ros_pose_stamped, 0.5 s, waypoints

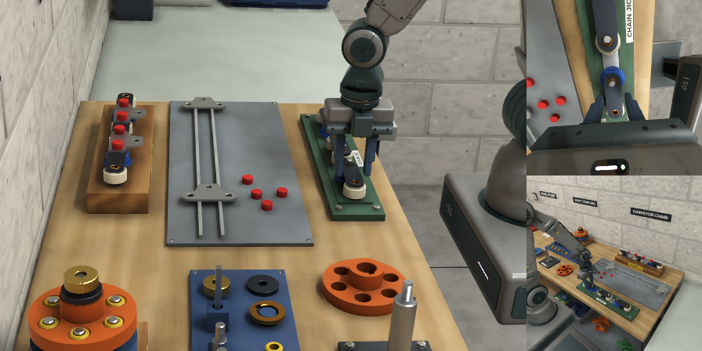R 349 -75 48, 0 0 -100, -100 0 0, 38. Base. Camera 643 1259 698, -9 -89 -44, -100 8 5
pose: {position: {x: 0.3490, y: -0.0745, z: 0.0481}, orientation: {x: 0.707, y: -0.707, z: 0.001, w: 0.002}}
gripper: {position: 0.0382}
base: {forward: 0.0000, left: 0.0000, turn_left: 0.000}

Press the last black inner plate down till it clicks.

pose: {position: {x: 0.3499, y: -0.0747, z: 0.0551}, orientation: {x: 0.707, y: -0.707, z: 0.002, w: 0.002}}
